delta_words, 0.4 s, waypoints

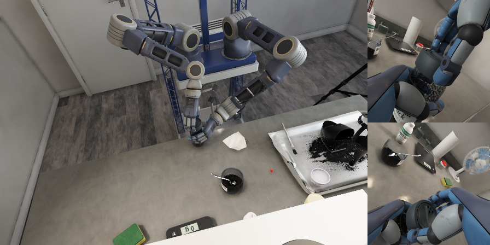R -58 720 649, -1 100 -4, -31 -4 -95, 54, tips 14 6 105, 18 72 105, 3 72 105, -11 66 102. L -84 780 650, -98 21 -3, -3 0 100, 31, tips 13 -20 103, 17 -72 107, 3 -55 105, -10 -63 102. Camera 853, -11 73 67, 99 15 0

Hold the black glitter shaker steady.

R left 3 down 2 near 1 cw 52 tipleft 1 close 15t502538491i498477496m500487497r501496499 L down 1 tipaway 0 close 15t501474493i500507500m501513495r500504499
